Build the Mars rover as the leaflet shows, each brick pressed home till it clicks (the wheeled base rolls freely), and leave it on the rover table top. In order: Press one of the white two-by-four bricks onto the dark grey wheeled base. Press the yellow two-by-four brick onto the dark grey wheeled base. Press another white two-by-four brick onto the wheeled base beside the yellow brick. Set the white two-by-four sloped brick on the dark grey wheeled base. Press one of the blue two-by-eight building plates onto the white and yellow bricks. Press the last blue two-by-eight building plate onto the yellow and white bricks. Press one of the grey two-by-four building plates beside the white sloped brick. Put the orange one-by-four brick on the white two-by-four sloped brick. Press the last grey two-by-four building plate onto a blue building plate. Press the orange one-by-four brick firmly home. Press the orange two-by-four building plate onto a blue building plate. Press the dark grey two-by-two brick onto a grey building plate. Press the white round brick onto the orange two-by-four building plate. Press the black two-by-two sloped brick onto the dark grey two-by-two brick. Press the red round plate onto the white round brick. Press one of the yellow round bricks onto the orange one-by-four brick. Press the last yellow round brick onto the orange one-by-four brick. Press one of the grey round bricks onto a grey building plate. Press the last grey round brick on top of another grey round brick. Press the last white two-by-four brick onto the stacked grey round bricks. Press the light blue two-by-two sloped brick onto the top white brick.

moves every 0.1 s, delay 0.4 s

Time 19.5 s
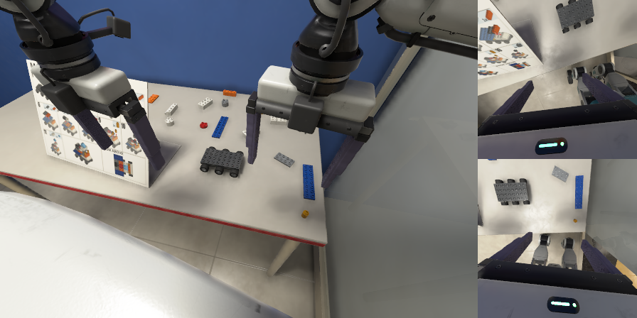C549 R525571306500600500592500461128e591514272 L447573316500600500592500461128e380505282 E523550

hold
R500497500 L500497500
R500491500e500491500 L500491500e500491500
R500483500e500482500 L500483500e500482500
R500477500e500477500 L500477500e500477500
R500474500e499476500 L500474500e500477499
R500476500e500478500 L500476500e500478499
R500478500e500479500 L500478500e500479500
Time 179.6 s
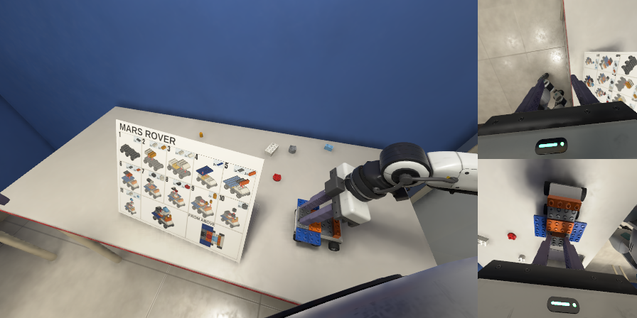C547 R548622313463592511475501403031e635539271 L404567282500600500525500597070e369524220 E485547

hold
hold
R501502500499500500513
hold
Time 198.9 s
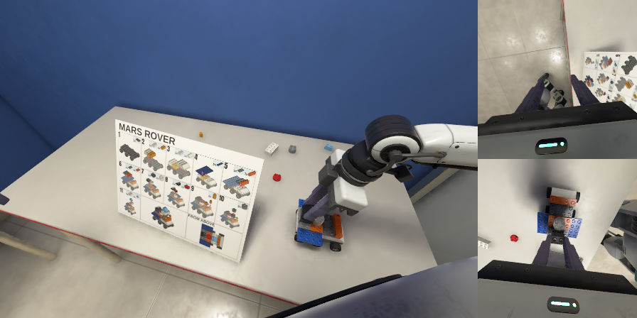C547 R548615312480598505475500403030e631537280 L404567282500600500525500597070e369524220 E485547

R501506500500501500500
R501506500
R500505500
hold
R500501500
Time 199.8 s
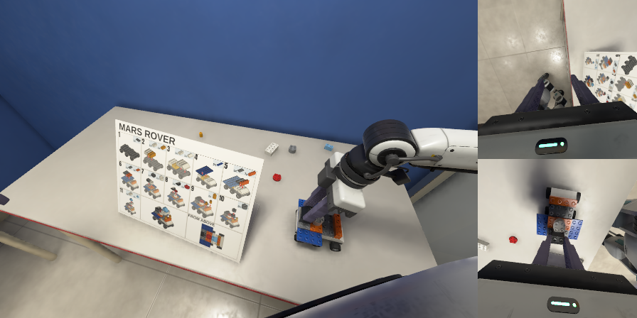C547 R549617313480598505475500403030e631538281 L404567282500600500525500597070e369524220 E485547

R500498500
R500498500
hold
R500501500
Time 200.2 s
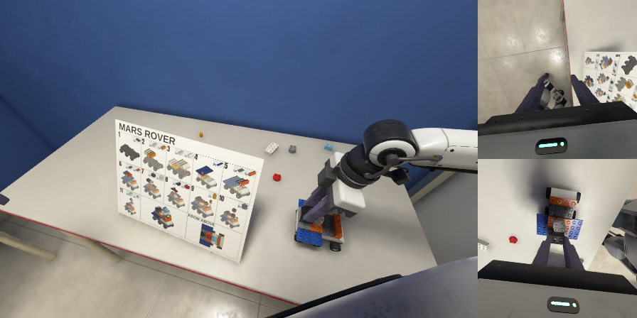C547 R549617313480598505475500403030e631538281 L404567282500600500525500597070e369524220 E485547

R500503500
R500506500
R500508500
R501510500
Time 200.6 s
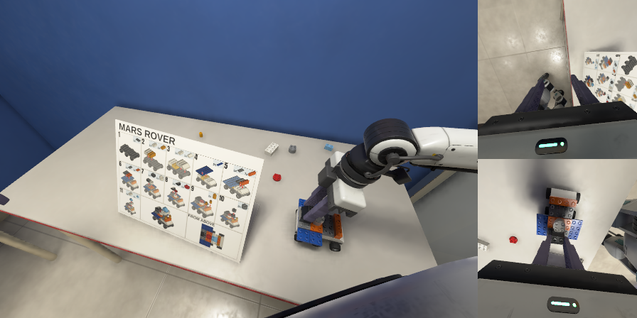C547 R549616312480598505474500403030e631537280 L404567282500600500525500597070e369524220 E485547

R501510500
hold
hold
R502506499
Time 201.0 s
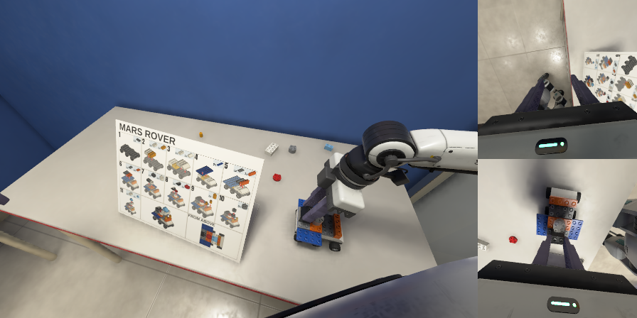C547 R548618313479598505475500403030e631538281 L404567282500600500525500597070e369524220 E485547

R503503499
R502502499
hold
hold
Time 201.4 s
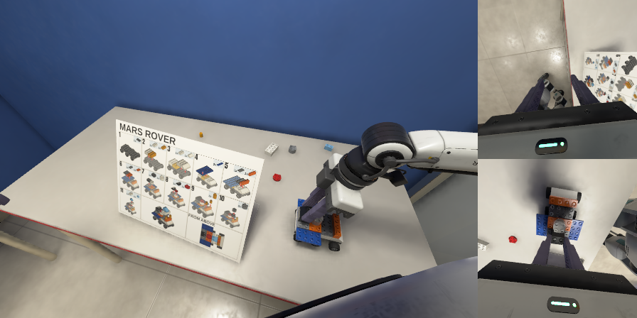C547 R548618313479598506475500403031e631538281 L404567282500600500525500597070e369524220 E485547

hold
R501502500500499499513
hold
hold
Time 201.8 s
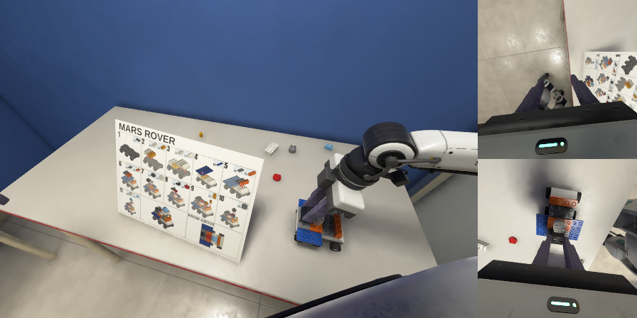C547 R549618313479598505474500403030e631538281 L404567282500600500525500597070e369524220 E485547

hold
R500496500
R500485500
R499476505500501499510
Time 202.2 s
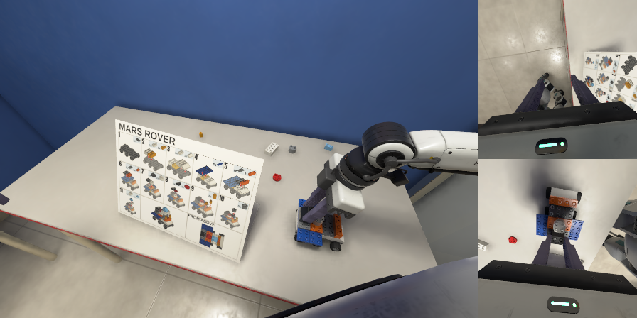C547 R549618313480598505475500403036e631538281 L404567282500600500525500597070e369524220 E485547

R495477521499501498500
R492484537498501496500
R490492546498501495500e473493538
R489497548499502495500e472492536
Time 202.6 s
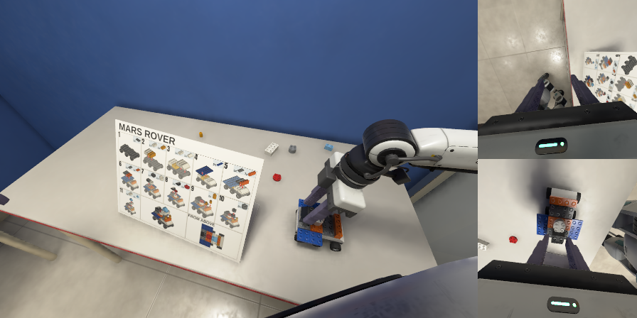C547 R549616313480598505475500403043e631537280 L404567282500600500525500597070e369524220 E485547

R489501549500502495500
R490507548500501495500
R490517545499501495500
R491527540499502495500
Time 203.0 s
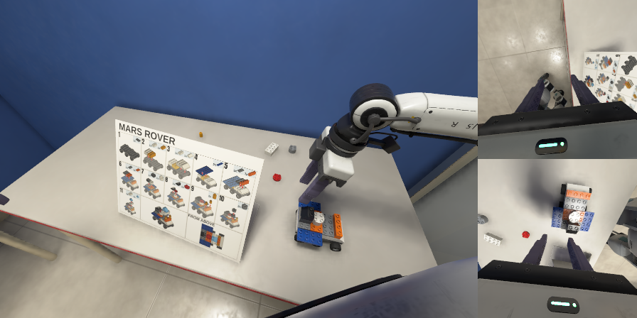C547 R546608326485599503474499404053e623535292 L404567282500600500525500597070e369524219 E485547

R494535532500502496500
R496537524500501496500
R497535517500501497500
R498528511501501497500
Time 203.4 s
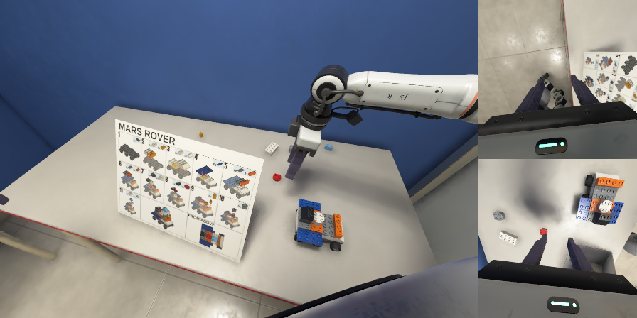C547 R541611347493600501471499404053e609534306 L404567282500600500525500597070e369524220 E485547

R500515506
R501504502501500500500
hold
hold
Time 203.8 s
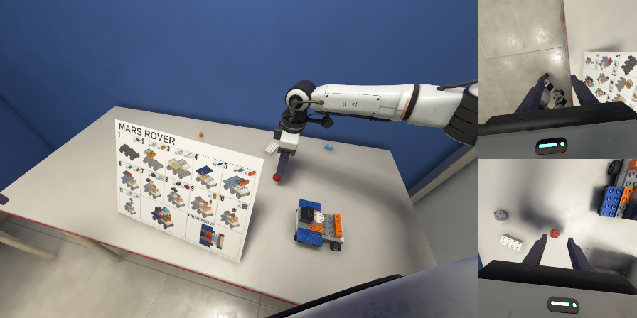C547 R538626358499600499469499405053e597540313 L404567282500600500525500597070e369524220 E485547

hold
R499507500
R499513500
R499516499
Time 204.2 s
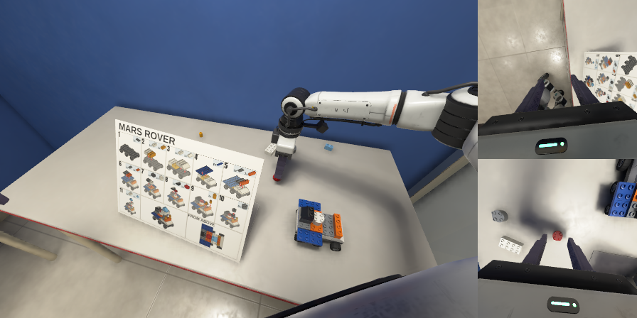C547 R538630360500600500469500405053e595542314 L404567282500600500525500597070e369524220 E485547

R499515500e495503502
R500513500
R500510500
R500508500
